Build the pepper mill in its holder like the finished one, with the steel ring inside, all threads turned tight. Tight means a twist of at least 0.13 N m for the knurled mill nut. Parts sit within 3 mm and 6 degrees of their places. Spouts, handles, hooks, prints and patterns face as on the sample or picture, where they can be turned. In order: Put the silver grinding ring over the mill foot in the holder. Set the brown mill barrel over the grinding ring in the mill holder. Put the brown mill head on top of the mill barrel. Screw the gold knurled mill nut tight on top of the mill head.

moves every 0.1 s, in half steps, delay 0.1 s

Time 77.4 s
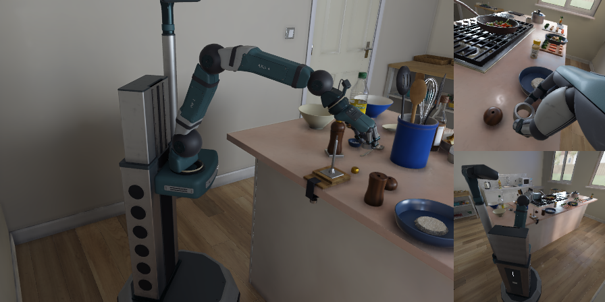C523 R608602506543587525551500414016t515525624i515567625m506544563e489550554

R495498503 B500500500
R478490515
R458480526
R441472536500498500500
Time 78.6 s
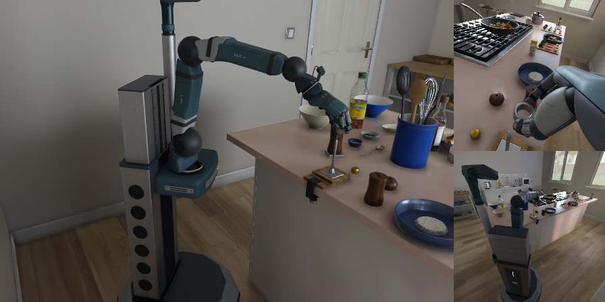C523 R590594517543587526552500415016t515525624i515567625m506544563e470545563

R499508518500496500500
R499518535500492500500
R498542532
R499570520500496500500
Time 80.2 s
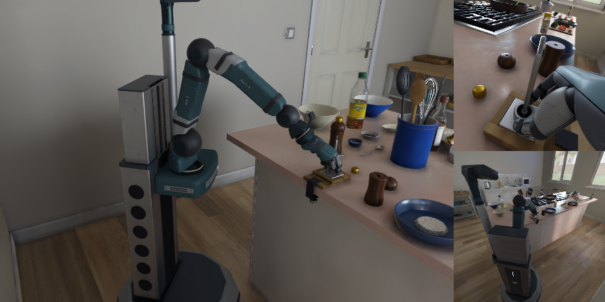C523 R590633524541587528556500417016t515525624i515567625m506544563e478546560

hold
Rt501506499i501493499
Rt500501500i500499500
R500498500t500498500i500502500
R498496500t500496500i500504500
R493484496500502500500t500490500i500511500m500500503
R488466491t500484500i500517500m500500506
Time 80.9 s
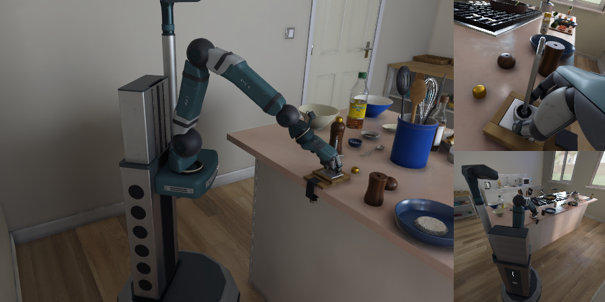C523 R590633523541587528556500417021t515521624i515571626m506544563e478546561

R481446487500504500500t500488500i500513500m500499507
R478430480500504502500m500500506
R494422461497502505500m500500505
R515424442493498511500
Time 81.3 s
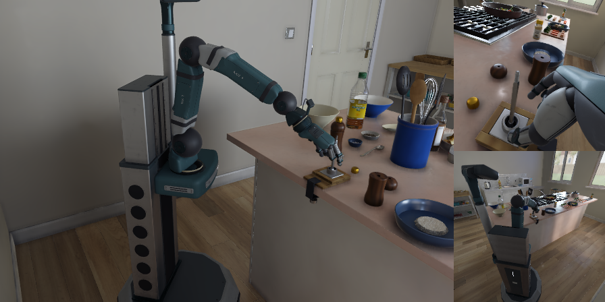C523 R586617518541588526553500415042t515508624i515586626m506543572e471545563

R535438427491496512500m500500502
R546452419491496512500
R551464416493496513500
R550472420493494513500
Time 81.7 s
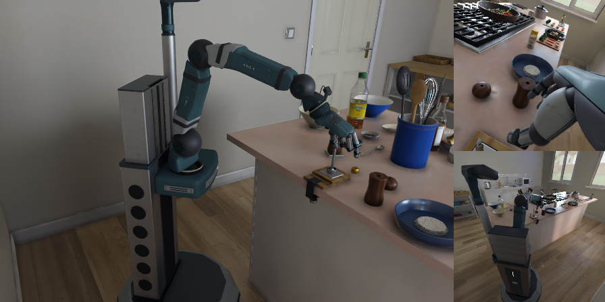C523 R594607503532592522556500417042t515508624i515586626m506543574e479547558

R540478432492494508500
R530484448494496507500
R516492471497498503500
hold
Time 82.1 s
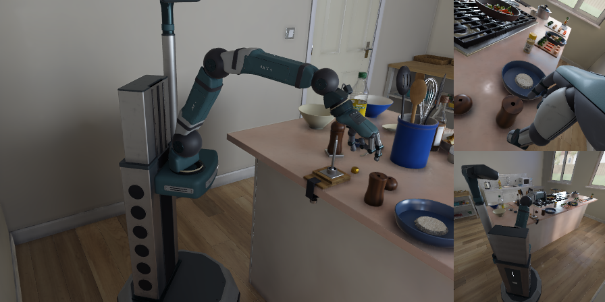C523 R602603490524595519559501419042t515508624i515586626m506543574e494553548

R500498500
hold
R502502499
R516512494
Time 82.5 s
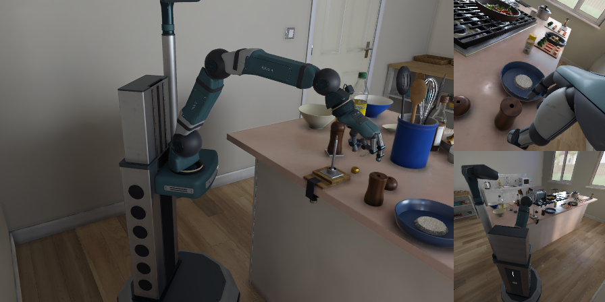C523 R602603490525595518559500419042t515508624i515586626m506543574e494553548

R535526486500498500500
R546542483
R543550484
R528552489
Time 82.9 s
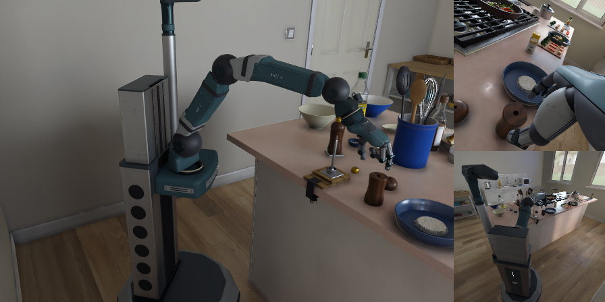C523 R611611487524595519560501420042t515508624i515586626m506543574e502558543

R514552495
R504542499
R500528500
R498516500
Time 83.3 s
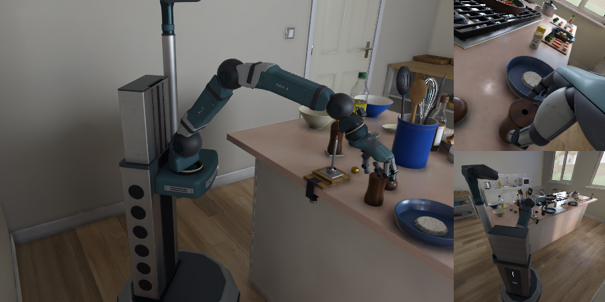C523 R613620486525595519560500420042t515508624i515586626m506543574e504559542

hold
hold
hold
Rt500505500i500497500
hold
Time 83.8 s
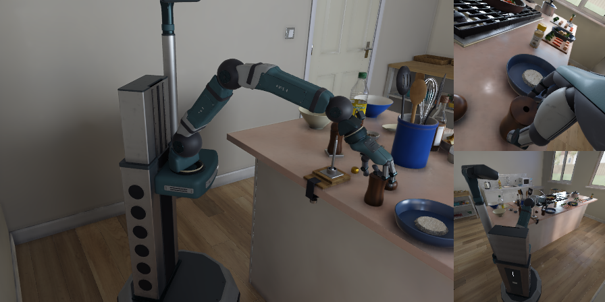C523 R613621486525595519560500420042t515508624i515586626m506543574e504559542

Ri500497500
Rt500504500i500496500
Ri500496500
Rt500503500i500496500
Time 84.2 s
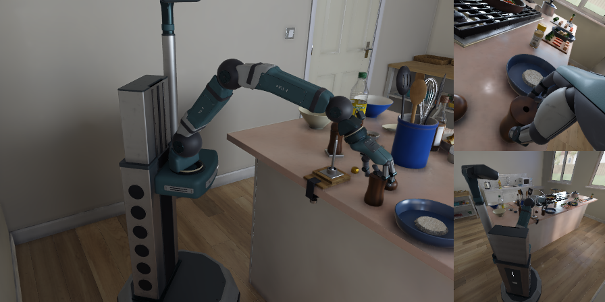C523 R613621486525595519560500420034t515513624i515581626m506543574e504559542

Rt500503500i500495500
Rt500504500i500495500
Ri500494500
Ri500496499
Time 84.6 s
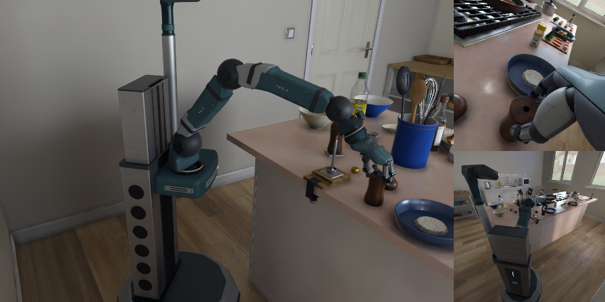C523 R613621486525595519560500420029t515516624i515577626m506543574e504559542

Rt501510499i501488498m500500498
Rt502519497i502482496m500500497
R500496500t502522495i502480495m500500497
R500482500t502523495i503479495m500500497
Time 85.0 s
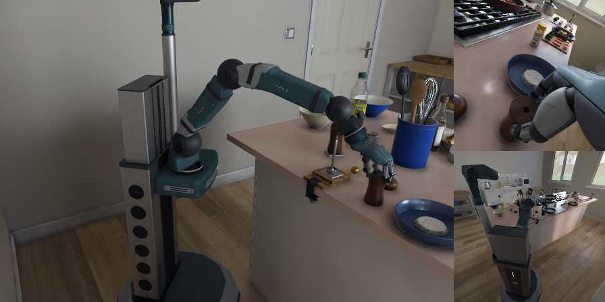C523 R613621486525595519560500420027t515517624i515574625m506544572e504559542

R500464502i503478495m500500497
R496446507500498500500m500500497
R490434514m500500497
R480426530500498500500
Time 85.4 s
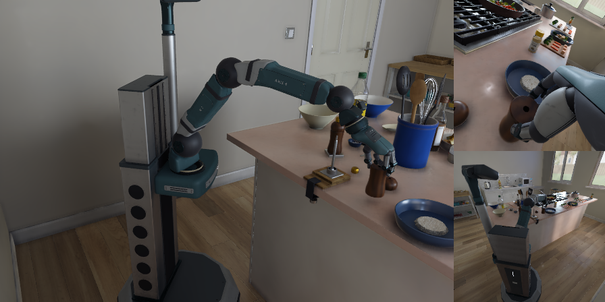C523 R612610487525595519560500420026t515518624i516574625m507544567e502558544

R470424544500496500500m500500497
R461426554500494500500
R458430559500494500500
R455436561500494500500m500501498
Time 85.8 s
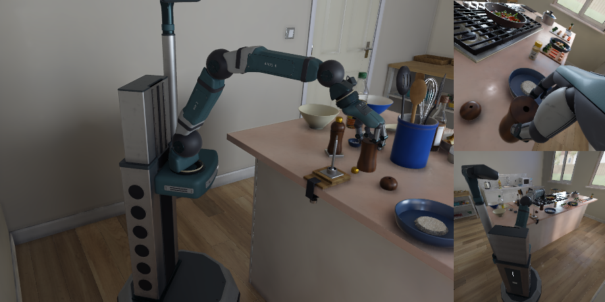C523 R605596497524595519563500422026t515518624i516574625m507544565e495553549

R455440563502494500500
R457444561502494500500
R460448558500494502500
R467458547500494502500
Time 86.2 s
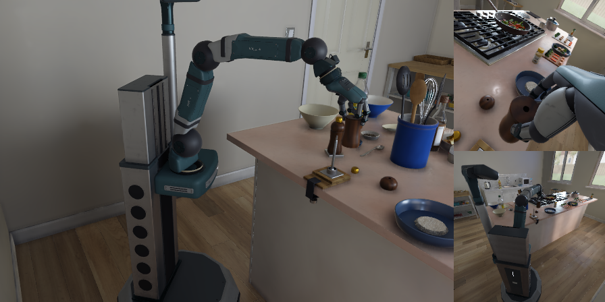C523 R594581511524595520567500425027t515518624i516574625m507545563e481547558

R476466537500496500500
R488482522
R496494509
R500500502501500502500
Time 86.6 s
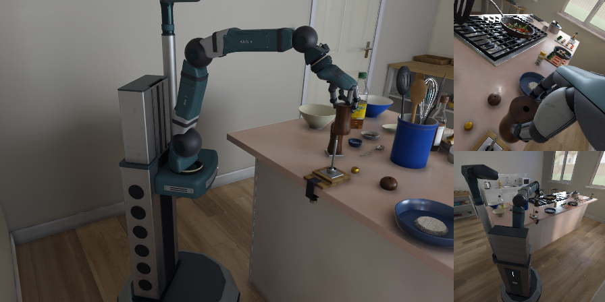C523 R590577516523595521568499427027t515518624i516574625m507545563e477546561

hold
hold
R501508521500496500500
R502520540500492500500
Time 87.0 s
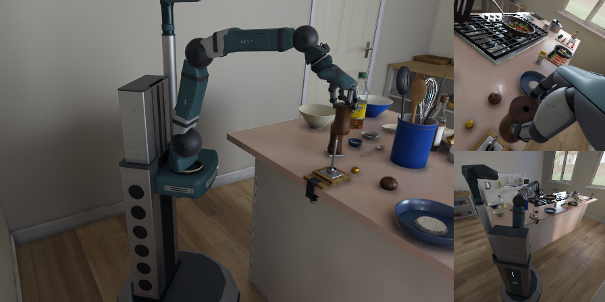C523 R590577517522595521568500427027t515518624i516574625m507545563e477546560

R501544535500492500500
R501570521
R501582511500498500500
R500580506
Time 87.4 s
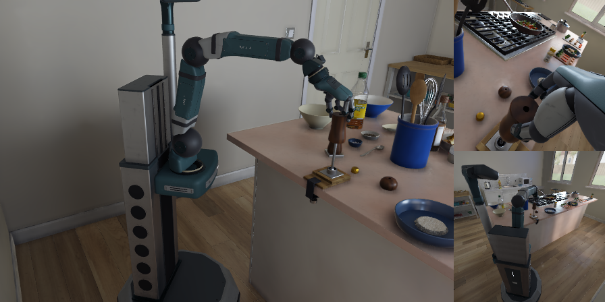C523 R590591524521595522572500430027t515518624i516574625m507545563e473546563

R500570502
R498560500
R500550498
R500542498
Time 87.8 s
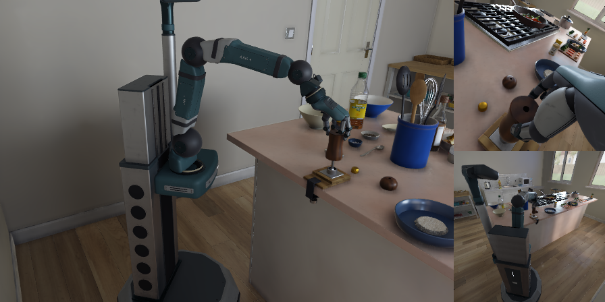C523 R590604524521595522572500430027t515518624i516574625m507545563e474546562

R500538500
R500534500
R500528500
R498526500
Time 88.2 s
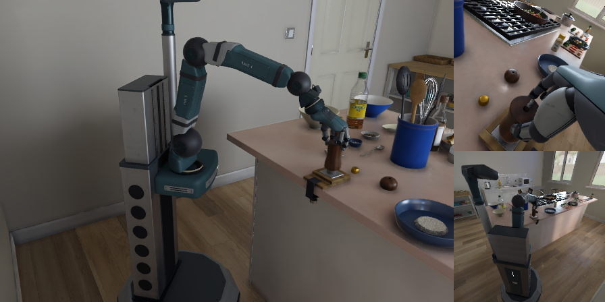C523 R590612524521595522572500430027t515518624i516574625m507545563e475546562

R498520500
R500516500
hold
hold
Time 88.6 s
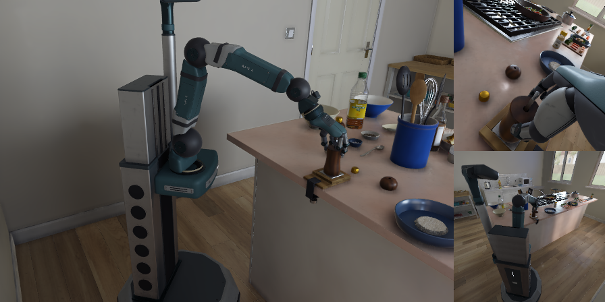C523 R590616524521595522572500430027t515518624i516574625m507545563e476546562

hold
Rt501511498i500489498
R500498500t500501500i500499500
Rt500498500i500502500
R500496500t500496500i501504500
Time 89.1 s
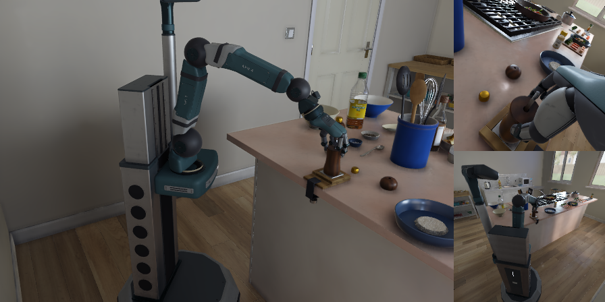C523 R590616524521595522572500430029t515517624i515576626m507545563e476546562

R500484500t500490500i500510500m500499503
R500468500t500490500i500511500m500500506
R500452500t501494500i500507500m500498507
R506438500m500500506
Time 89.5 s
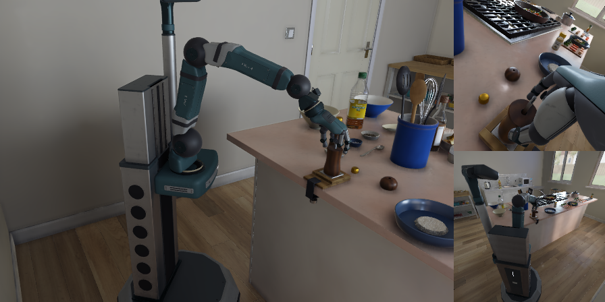C523 R590612524521595522572500430041t515509624i515584626m507544566e475546562

R530438495498498500500m500500505
R558446490498496501500
R577478481500496502500m500500502
R584506472498496501500
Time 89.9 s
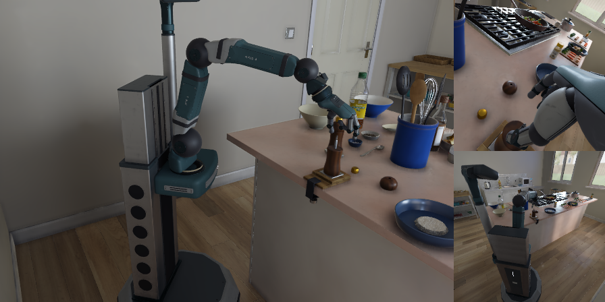C523 R599599522520595522573500432044t516507624i516587626m507544573e484548559

R580532469m500500501
R571552467
R561558470498500500500
R552558474
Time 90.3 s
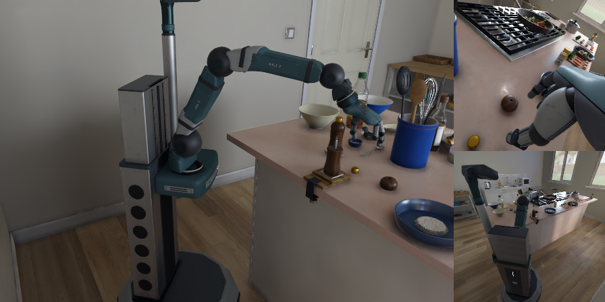C523 R615607515519596522574501433044t516507624i516587626m506544574e501555552

R543550478498498500500
R533538484
R517522492
R505506497
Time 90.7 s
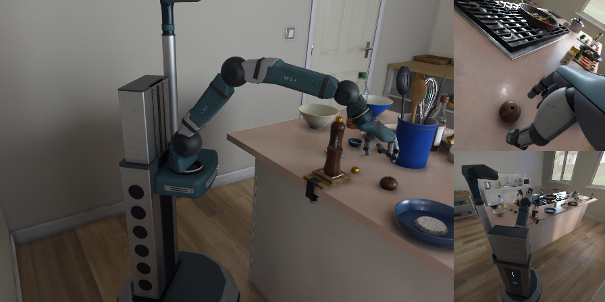C523 R624617511518596521575500434044t516507624i516587626m506544574e508560549

hold
hold
R519516497492488506500
R537532493485476511500
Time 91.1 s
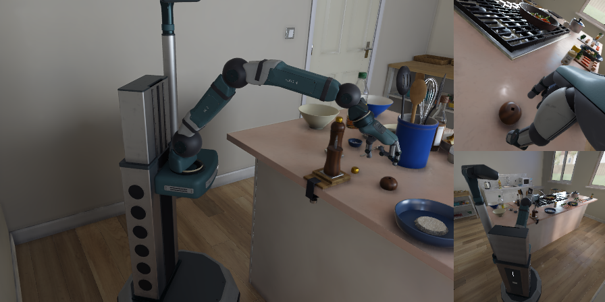C523 R624617511518596521575500434044t516507624i516587626m506544574e508560549

R543546493482472512500
R536548497482472512500
R523554500485476509500
R510558501490484506500
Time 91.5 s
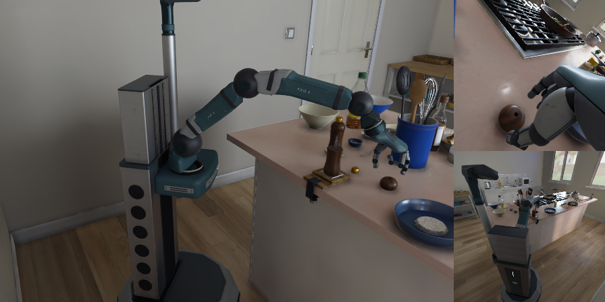C523 R632626510506599511587500450044t516507624i516587626m506544574e519569546

R502548500495492503500
R500534500
R500520500
R500506500500500500500
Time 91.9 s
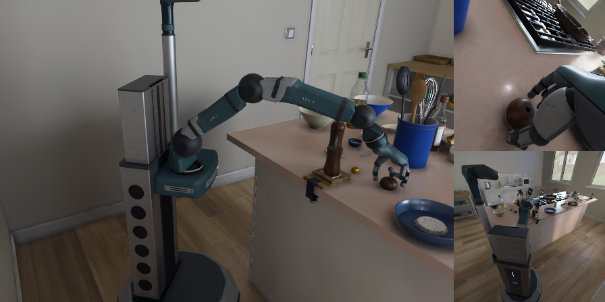C523 R633636510503600507590500457044t516507624i516587626m506544574e522572545

hold
hold
Rt499505500i499496500
hold
Ri500496500
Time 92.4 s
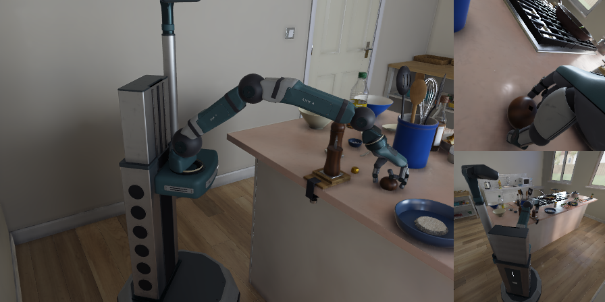C523 R633637510503600507590500457041t515509624i515585626m506544574e522572545

Rt500504500i500496500
Ri500496500
Rt500503500i500496500
Rt500503500i500495500
Rt500504500i500495500
Rt500501500i500498500
Rt501507499i501494499m500500498
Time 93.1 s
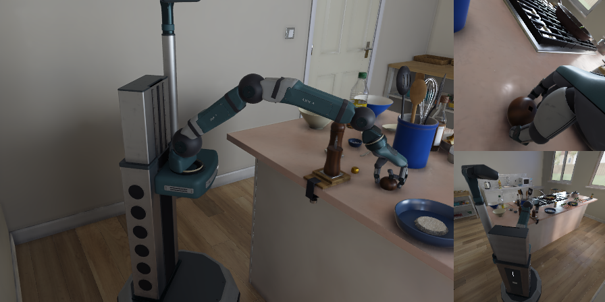C523 R633637510503600507590500457032t515514624i515578626m506544574e522572545

Rt501512499i501489498m500500497
Rt501513498i501487498m500500497
R500496500t501514498i501486498m500500497
R500480500t501515498m500500497
R500460500t501514498m500500497
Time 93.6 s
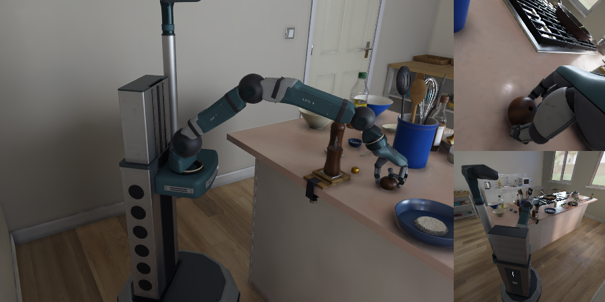C523 R633637510503600507590500457030t515515624i515577625m507544570e522572545

R491440504m500500497
R479426509
R461416515m500500497
R443418520
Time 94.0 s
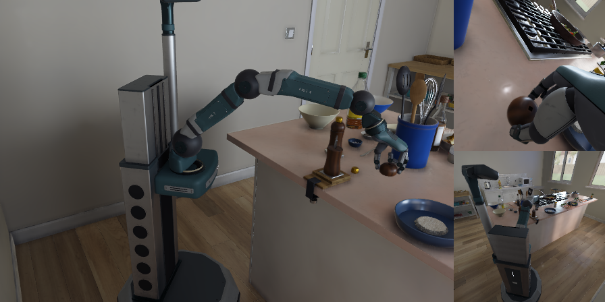C523 R629620511503600506590500457030t515515624i515577625m507544567e516566547

R430420523m500500497
R426424524
R421430525
R419438527i502486498m500501499
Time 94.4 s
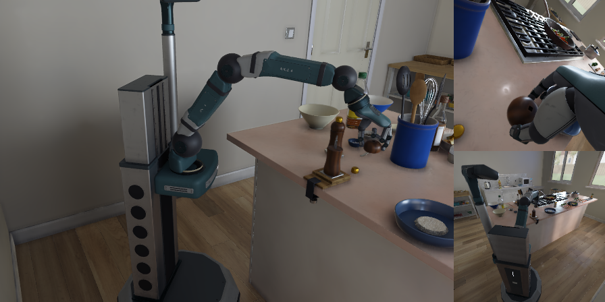C523 R612604516503600506590500457030t515515624i515577625m507544564e500554553

R414450527
R416466530
R427484527
R443498522
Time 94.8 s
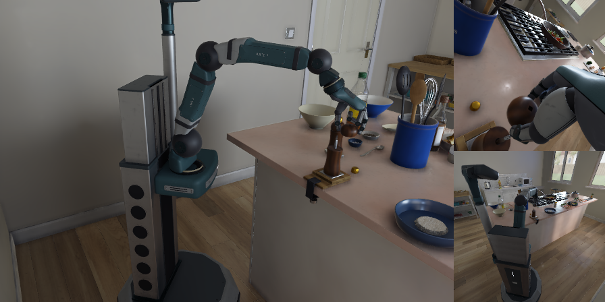C523 R596596522504600506590499457031t515515624i515577625m507545563e486548558

R468502510
R491500504
hold
hold
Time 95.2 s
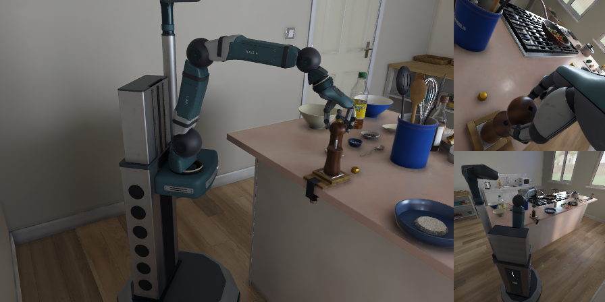C523 R591596524503600506590500457031t515515624i515577625m507545563e478546561

R500500500500500500500
R500506498
R500510498
R500510498
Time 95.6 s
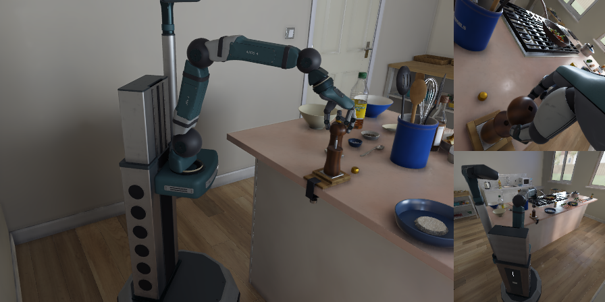C523 R591597524503600506590500457031t515515624i515577625m507545563e478546561

R500510500
R500512500
R500510500
R500510500
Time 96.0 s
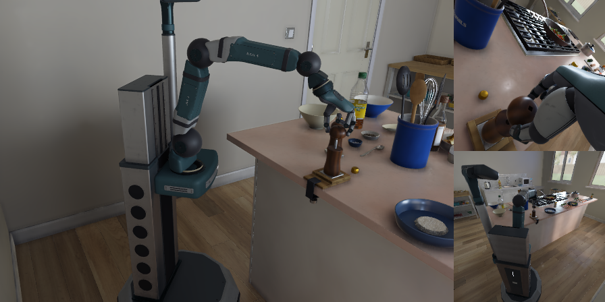C523 R591599524503600506590500457031t515515624i515577625m507545563e478546561

R500510500500502500500
R500510500502504499500
R498510500505510497500
R497506497512518493500
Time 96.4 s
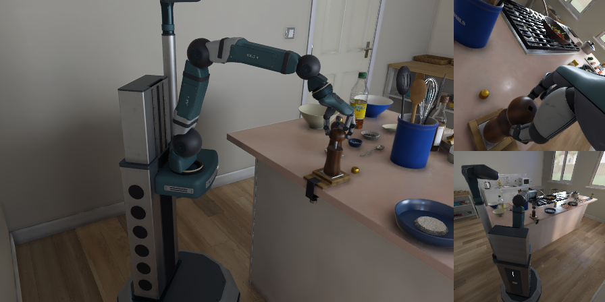C523 R591602524504600508589500455031t515515624i515577625m507545563e478546561

R497504497515526489500
R497504497518528488500
R497504497518528486500
R495504497518528486500
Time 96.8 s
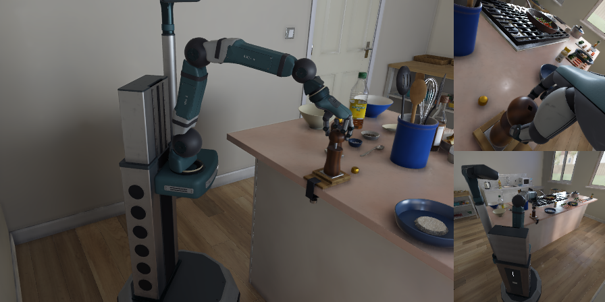C523 R590603524514597518579500438031t515515624i515577625m507545563e476546562

R495506497517528484500
R497504497517528482500
R496504499518526480500
R496504499516524479500
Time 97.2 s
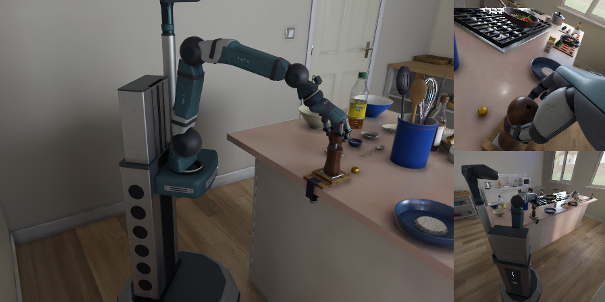C523 R590603523531591526564500423031t515515624i515577625m507545563e472545563

R494504499514522479500
R496506499514520479500
R496508499511516482500
R498510500506508491500
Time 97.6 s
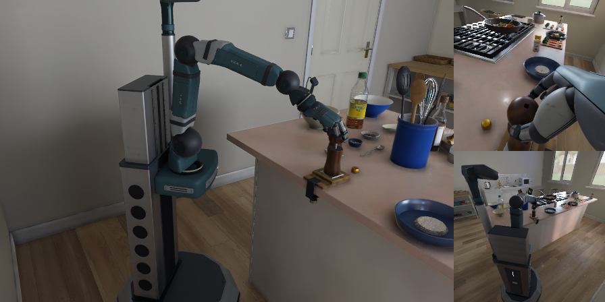C523 R590604523551581529549500413031t515515624i516577625m507545563e466545565

R500512500
R500514500500500500500
R500512500
R500512500
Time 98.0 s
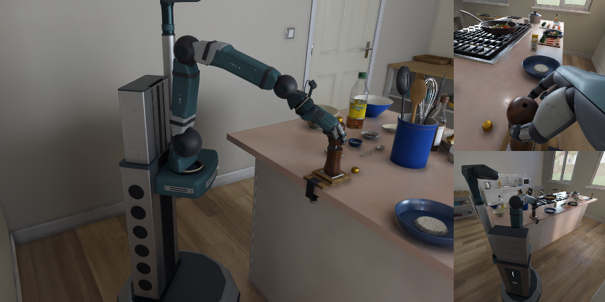C523 R590606523552580529548500412031t515515624i516577625m507545563e466545565

R500512500
R500512500
R500510500
R502510500
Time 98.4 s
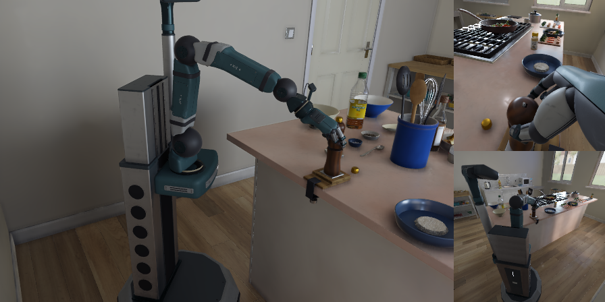C523 R590608523552580529548500412031t515515624i516577625m507545563e467545565

R502510500
R500508500
hold
hold
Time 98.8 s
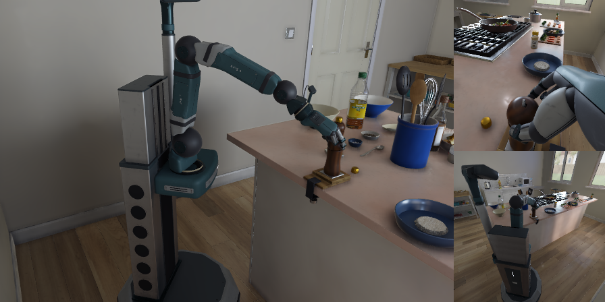C523 R590610523552580529548500412031t516515624i516577625m507545563e468545565

hold
R500500500t500507499i500493499
Rt499500500i500499500
Rt500498500i500502500
R500496500t500496500i500504500
R500482500t500492500i500509500m500499503
